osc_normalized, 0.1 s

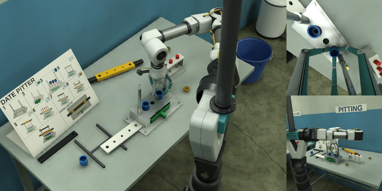R 336 -291 87, -2 -9 -100, 2 -100 9, 30, tips 0 -21 199, 19 11 199, -19 11 199. Base. Camera -115 945 1503, 27 -62 -74, -92 -39 0

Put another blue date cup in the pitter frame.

[0.000, 0.000, 0.000, 0.000, 0.000, 0.000, 0.81, 0.000, -0.019, 0.006, 0.031, 0.013, 0.013, -0.031, 0.019, 0.013, 0.000, 0.000, 0.000]
